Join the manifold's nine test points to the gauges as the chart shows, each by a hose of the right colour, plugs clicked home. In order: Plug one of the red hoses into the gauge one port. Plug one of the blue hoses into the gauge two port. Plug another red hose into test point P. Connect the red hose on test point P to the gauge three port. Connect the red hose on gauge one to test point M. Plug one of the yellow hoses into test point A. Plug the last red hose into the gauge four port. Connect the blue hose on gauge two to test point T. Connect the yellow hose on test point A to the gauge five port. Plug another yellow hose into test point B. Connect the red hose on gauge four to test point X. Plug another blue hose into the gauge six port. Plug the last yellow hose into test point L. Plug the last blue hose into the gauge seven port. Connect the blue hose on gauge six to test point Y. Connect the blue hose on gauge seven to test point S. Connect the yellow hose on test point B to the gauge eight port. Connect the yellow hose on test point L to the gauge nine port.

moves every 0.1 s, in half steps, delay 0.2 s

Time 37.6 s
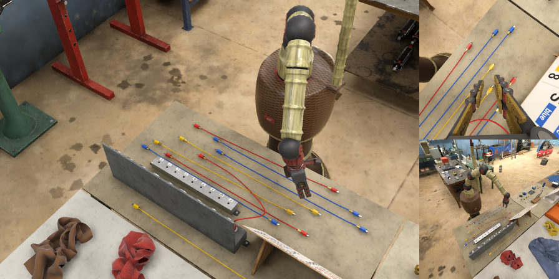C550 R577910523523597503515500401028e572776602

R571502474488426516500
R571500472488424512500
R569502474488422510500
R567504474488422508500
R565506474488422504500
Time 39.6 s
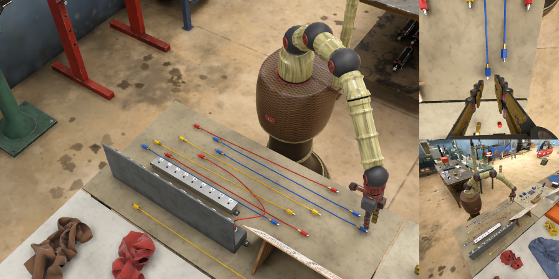C550 R637931499509599494558500581028e608802587

R478520515
R471534521
R472540519500502500500
R482538514
R492530508
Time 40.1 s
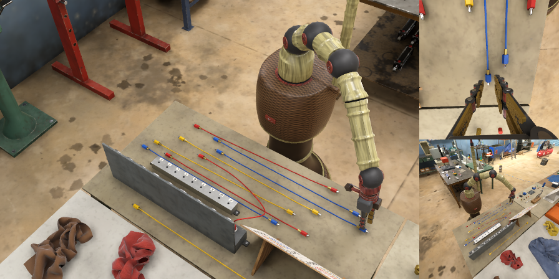C550 R634936501509599494558500581028e607803587

R500520504
R500512504
R500506504
hold
hold
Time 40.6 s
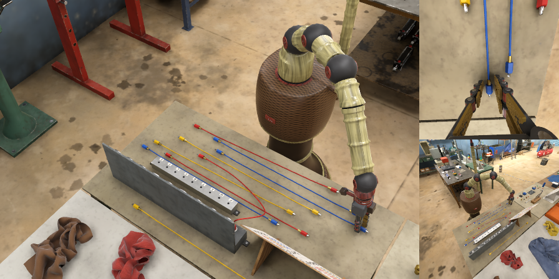C550 R631945502509599494559500581028e606807585

R500500504500500500472
hold
hold
hold
hold
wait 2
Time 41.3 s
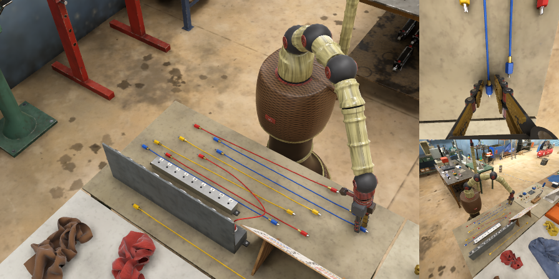C550 R631945502509599494559499581027e606807585

hold
hold
hold
R498486504
R496462504498504502500
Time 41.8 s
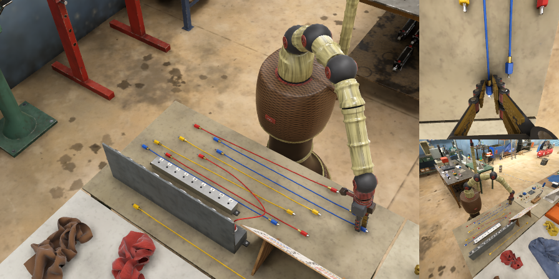C550 R631945503509599494559499581017e606807585

R486434508498516500500
R472414515500534500500
R457414523502550500500
R445428527504564502500
R437446529506572502500
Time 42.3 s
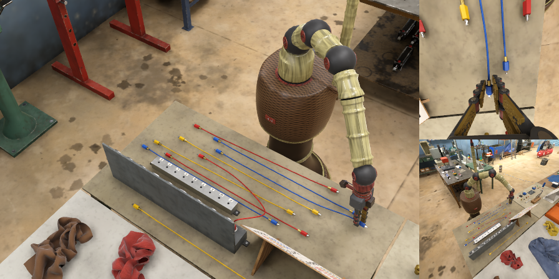C550 R628933504508599492569501572017e604797589

R435460528506574502500
R433468532506576502500
R433472534506576502500
R431476536508576500500
R429478538508574498500
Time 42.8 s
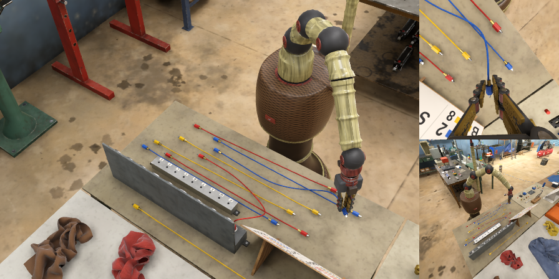C550 R611920511501600492599500514017e596784597

R427480538510572498500
R425482540510572496500
R423484540510572494500
R421486544512570490500
R419486544510568488500
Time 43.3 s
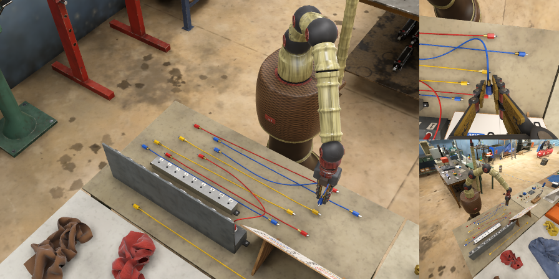C550 R591915520501600500584499447017e586778601

R417486544510566486500
R417488544508566484500
R415490542506564480500
R415490540505564478500
R413490538503562476500
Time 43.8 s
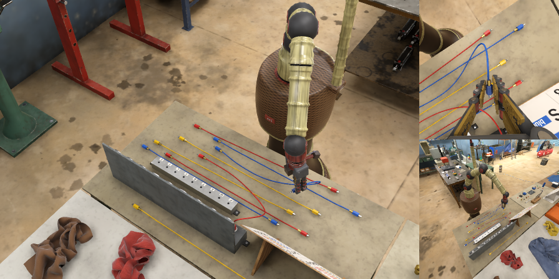C550 R569912531515599505534499406017e570774606

R413490534499560476500
R415492530497560474500
R415494526493558472500
R416494520487558472500
R416494514483558472500
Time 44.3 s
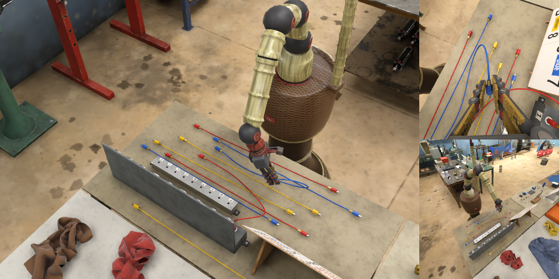C550 R545910540538592490476500403017e550773614

R420494510481556472500
R422496504475556471500
R426498498471556473500
R428500490467554477500
R430502484464554479500
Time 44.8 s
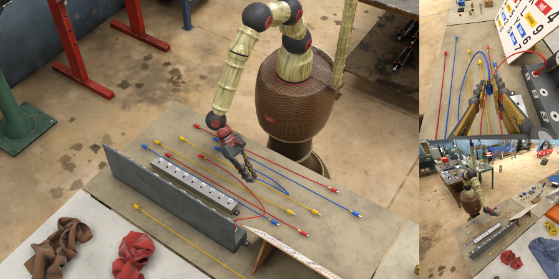C550 R522910542547574453429500429017e532776625

R433504476462554483500
R437506467460552487500
R443510453458550491500
R447516437456550495500
R456524425462546499500
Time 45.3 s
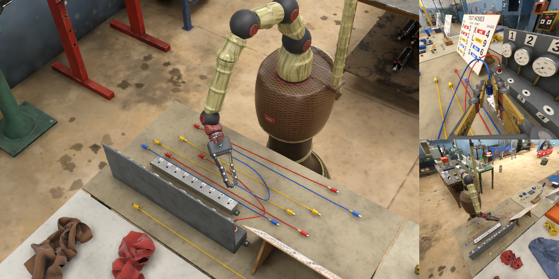C550 R502911536525544414404500472017e522789629

R468530417468538501500
R482530422478526501500
R493528440488514502500
R501518464494506502500
R504506486
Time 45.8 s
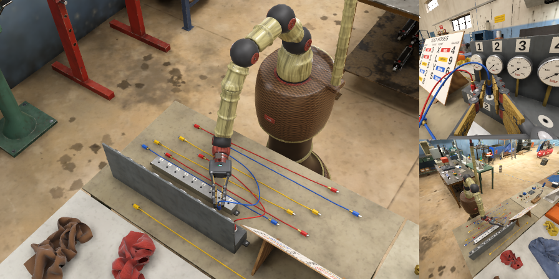C550 R490918515492514401400500508017e523812615

hold
hold
hold
hold
hold
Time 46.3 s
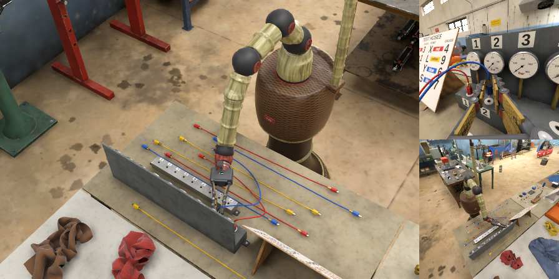C550 R490920511489511401401499511017e524817611

R502496502
hold
R502494502
Re488502482
hold
R500498502
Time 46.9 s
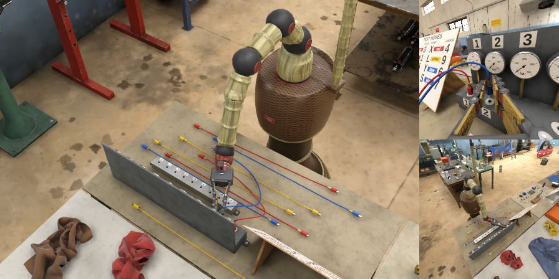C550 R490920510489511401401499511017e524817611

R500504504
R500510506
R500510506
R500508504
R502510502
